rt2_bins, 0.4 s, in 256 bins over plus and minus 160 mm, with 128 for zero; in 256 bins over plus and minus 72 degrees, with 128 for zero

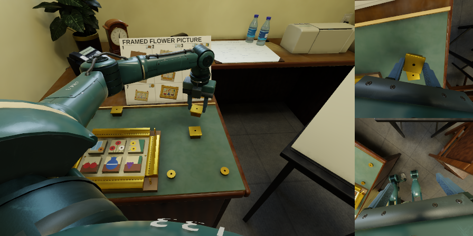R 373 -185 1047, 0 0 -100, 0 -100 0, 110. L 561 306 841, 1 0 -100, 33 -94 0, 47. Base. Head 37 43. Camera 96 50 1274, 58 44 -68, 61 -80 0

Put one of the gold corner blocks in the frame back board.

0 128 128 128 128 128 128 0 64 157 136 128 128 145 168 128 128 128 128 128
